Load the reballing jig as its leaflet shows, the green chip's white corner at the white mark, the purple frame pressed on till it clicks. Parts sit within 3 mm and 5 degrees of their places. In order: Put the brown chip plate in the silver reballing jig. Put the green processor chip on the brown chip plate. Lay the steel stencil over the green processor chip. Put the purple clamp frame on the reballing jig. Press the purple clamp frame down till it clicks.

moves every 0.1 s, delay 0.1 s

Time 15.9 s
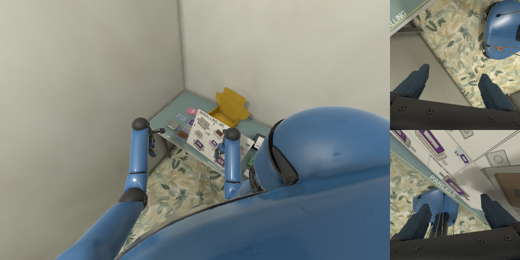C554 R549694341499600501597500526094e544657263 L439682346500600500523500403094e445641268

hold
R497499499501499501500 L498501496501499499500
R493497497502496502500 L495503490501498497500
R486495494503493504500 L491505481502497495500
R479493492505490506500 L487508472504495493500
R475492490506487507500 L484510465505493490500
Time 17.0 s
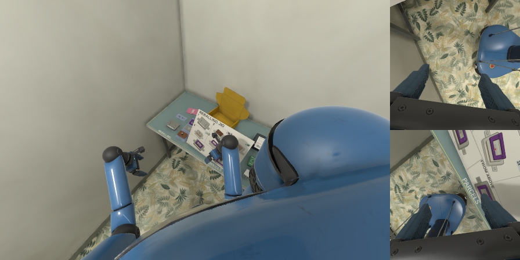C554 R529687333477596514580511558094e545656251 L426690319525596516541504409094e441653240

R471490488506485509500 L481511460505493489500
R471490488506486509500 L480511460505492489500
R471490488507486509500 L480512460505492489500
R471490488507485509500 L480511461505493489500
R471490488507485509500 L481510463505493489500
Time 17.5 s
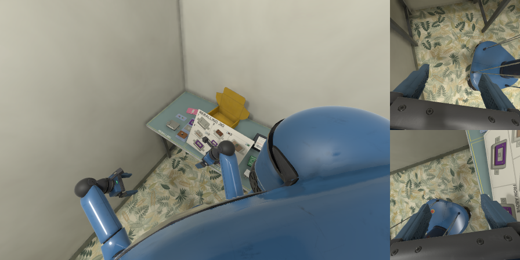C554 R512682327458589517559513580094e548654242 L415696296542586530555503416094e444657222

R471490488507485509500 L484510467504494491500
R471490488506486509500 L487508474503495493500
R471490488506486508500 L491505482502496495500
R471490487507485508500 L495503490
R472490487507485509500
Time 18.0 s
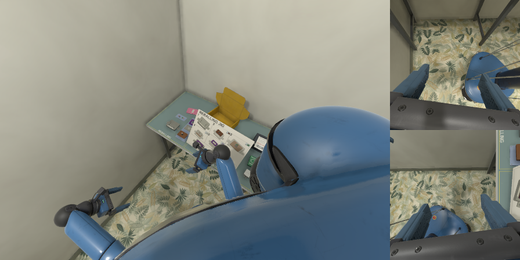C554 R496676320441579513532508594094e553652239 L407700282550577541563501422094e447657218

R474490488506486509500
R476491488505487508500
R480492490504490506500
R486494494503493504500 L500500500500500499500
R493497497502496503500
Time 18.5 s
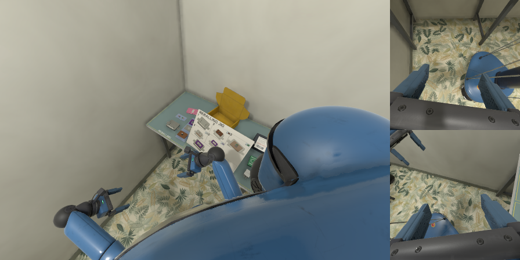C554 R483672314428570505509501600094e556652240 L407700281550577540563500422094e447657218

hold
L500499500
R500500500
hold
B501501498
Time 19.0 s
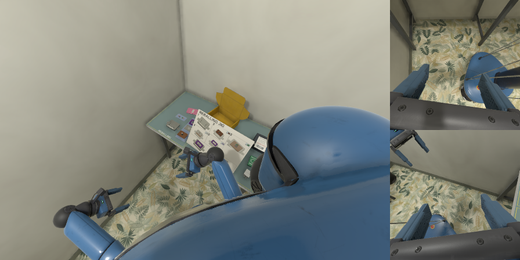C554 R482671313427568505506500600094e557652241 L407700281550576540563500422094e447657218

B503503492
B506506484
B509510477
B512513470
B515516462
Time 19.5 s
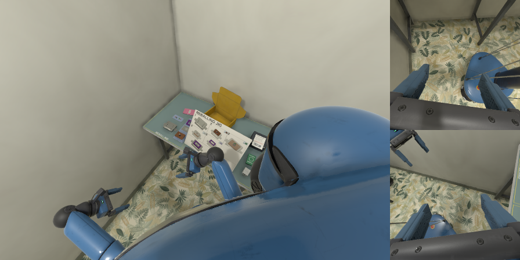C554 R481671313427568505506500600094e557652241 L407700282550577540563500422094e447657217

B517518455
B520521448
B523523443
B525525437
B526526432
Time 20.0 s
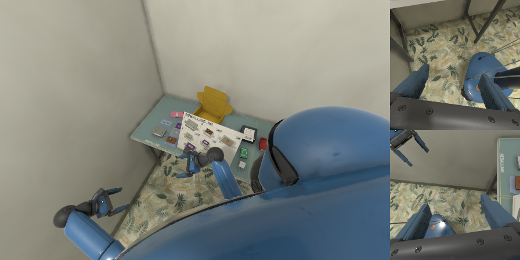C554 R482671314427568505506500600094e558652242 L407700282550576541563500422094e448657216

B528528428
B530530426
B532531422
B532531420
B532531419
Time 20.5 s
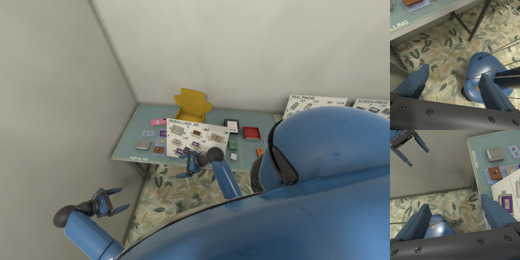C554 R482671314427568505506500600094e559652242 L407700282550576540563500422094e449657216

B533532418
B533532418
B532531420
B531530422
B530530424
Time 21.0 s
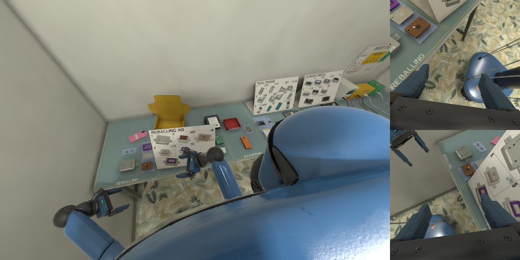C554 R482671313427568505506500600094e559652242 L407700282550576540563500422094e450657216

B529529427
B528527432
B525525436
B523523441
B521521447
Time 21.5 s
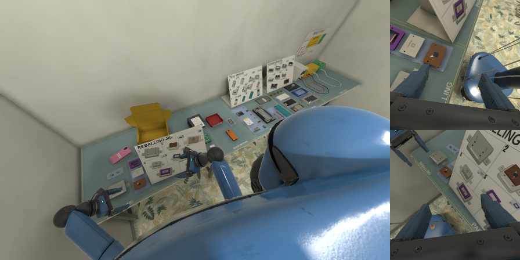C554 R482671313427568505506500600094e559652241 L407700281550576540563500422094e449657216

B518519453
B515517460
B512513467
R501499499 B510510474
B507507482
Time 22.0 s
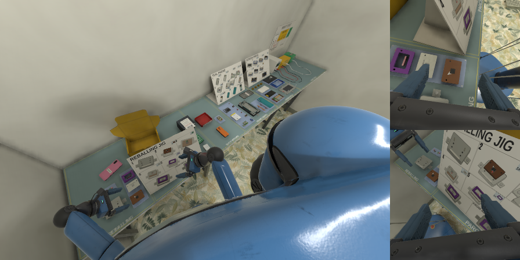C554 R482671313427568505506500600094e558652241 L407700281550576540563500422094e448657217

B504505490
hold
hold
hold
hold
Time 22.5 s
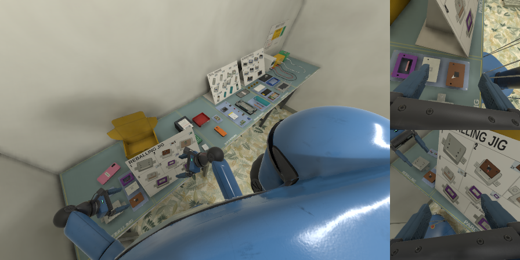C554 R482671313427568505506500600094e557652241 L407700281550576540563500422094e447657218

hold
hold
L504505502500500500474
L509512503
L514521504
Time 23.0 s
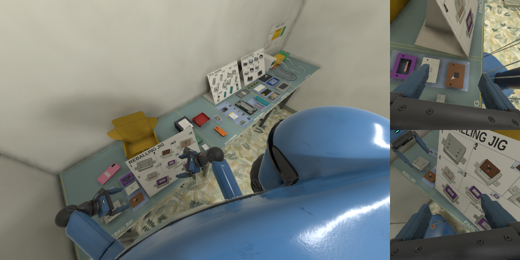C554 R482671313427568505506500600094e557652240 L408702282550576540563500422094e447657217

L516527505
L514531504500499501500
L510532503
L505525502
L502516500
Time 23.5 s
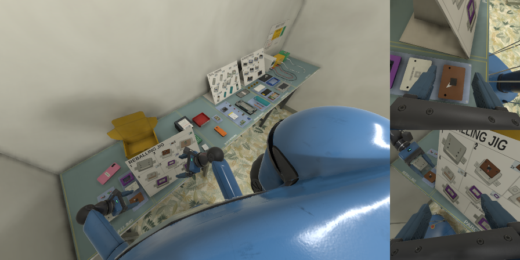C554 R482671313427568505506500600094e557652241 L415718284550577541563500423068e450657215

L500507500
hold
hold
hold
L500507500
L500513500
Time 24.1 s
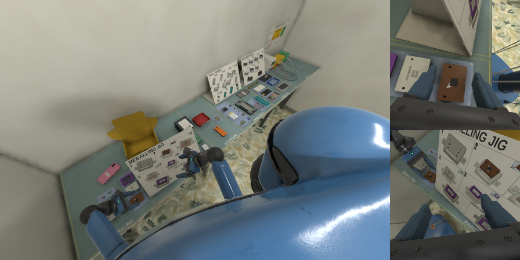C554 R482671313427568505506500600094e557652241 L415720284549577541563500423068e450657216

L500511500
L500507499
L500504499
hold
hold
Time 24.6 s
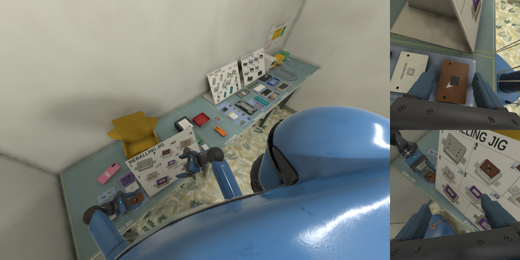C554 R482671313427568505506500600094e557652240 L415725284550577541563500423068e449657216

L500499500500500500480
hold
hold
hold
hold
hold
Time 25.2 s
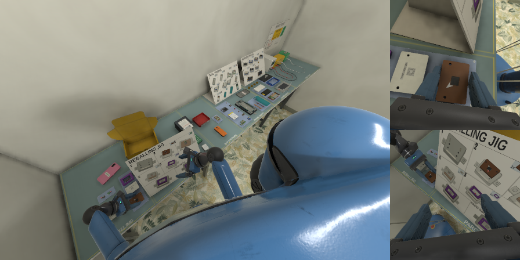C554 R482671313427568505506500600094e557652240 L415725284550577541563500423054e449657216

L501499500
L500494500500500500494
L499488499
L496480496
L490475492
L479479483
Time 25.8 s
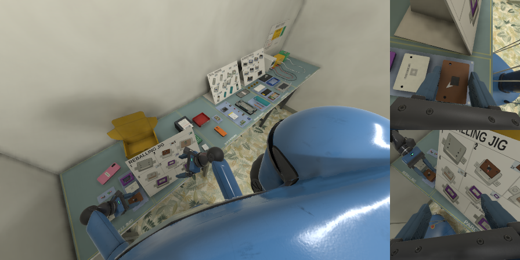C554 R482671313427568505506500600094e557652240 L415720283549577541563500423053e450657216

L469486475
L465494471500500499500
L464500470
L467502472499500500500
L472504476
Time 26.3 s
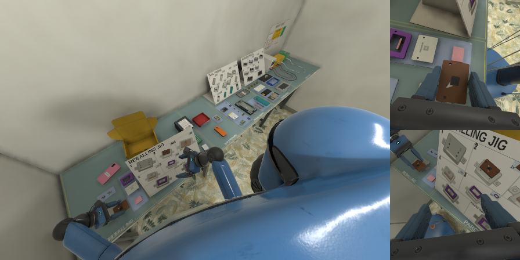C554 R482671313427568505506500600094e557652240 L399714270550576542564500423053e444657218

L481506484
L490507491
L496505496
hold
hold
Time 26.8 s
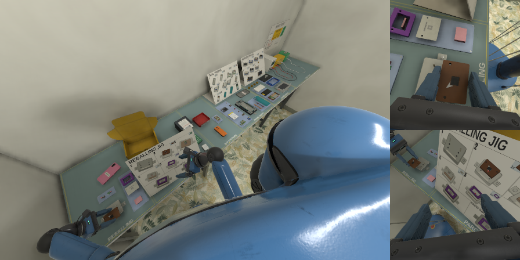C554 R482671313427568505506500600094e557652241 L390716263550576541564500423053e437656219

L496500504
L492501509
L490502512
L490503512
L491504510
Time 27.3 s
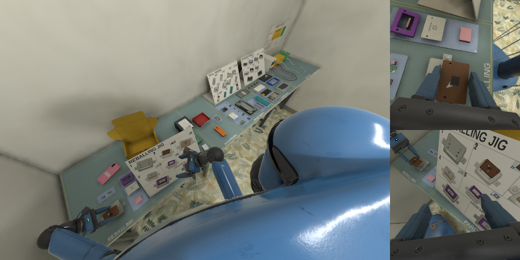C554 R482671313427568505506500600094e557652241 L387717266550577541564500423053e433656221

L494505507
L497505504
L499505501
L500505500
L500506499
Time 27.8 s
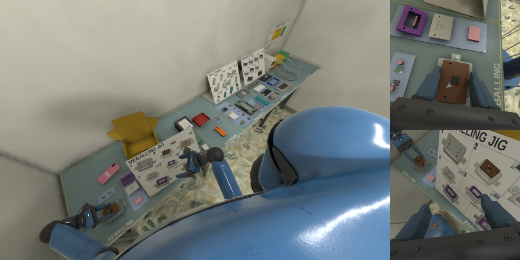C554 R482671313427568505506500600094e557652240 L384720269550576541564500423053e429655223

L500506500
L500505500
L500505500
L500505500
hold
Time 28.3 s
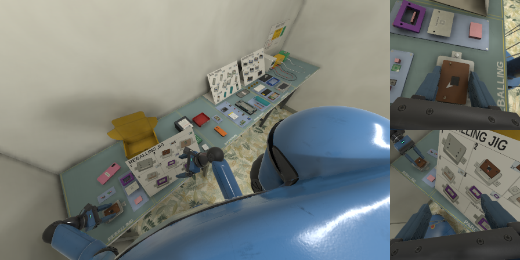C554 R482671313427568505506500600094e557652240 L384723269550577541564500423053e428654223

hold
hold
L500501500500500500510
hold
hold
L500501500
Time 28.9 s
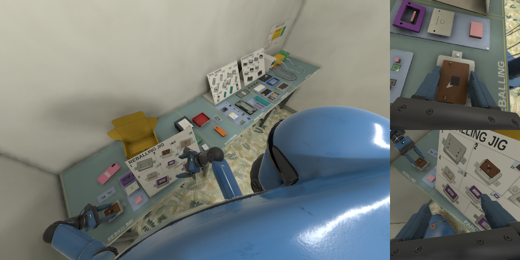C554 R482671313427568505506500600094e557652241 L384724269550576541564500423060e427654223

L500499500
L500493500
L500486500499500501460
L496482504496500505460
L490482510493500509460
